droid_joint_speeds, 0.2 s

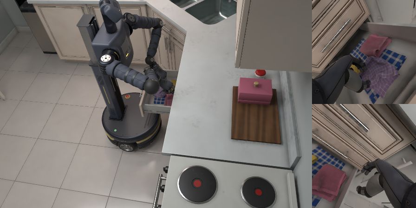R joints 85 23 -128 127 -159 83 -55, 405 -71 692, 7 0 -100, 100 1 7, 44, tips 15 17 125, 24 76 126, 6 76 125, -10 40 66, -22 40 59. L joints 44 49 -116 121 -12 -63 97, 287 146 549, -5 1 -100, -95 30 6, 31, tips 15 -23 124, 24 -70 125, 6 -70 125, -10 -40 66, -21 -39 60. Torso joints 573. Base. Camera 765 -1379 2196, -22 60 -77, 97 21 -11

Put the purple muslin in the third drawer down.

[0.01, 0.00, 0.01, 0.01, 0.01, 0.01, 0.00, 0.54, 0.000, 0.000, 0.000, 0.000, 0.000, 0.000, 0.000, 0.000, 0.000, 0.000, 0.000, 0.000, 0.000, 0.000, 0.000, -0.12, 0.03, 0.05, 0.09, 0.01, -0.37, 0.33, 0.67, 0.000, 0.000, 0.000, 0.000, 0.000, 0.000, 0.000, 0.000, 0.000, 0.000, 0.000, 0.000, 0.000, 0.000, 0.000, -0.004, 0.000, 0.000, 0.00]
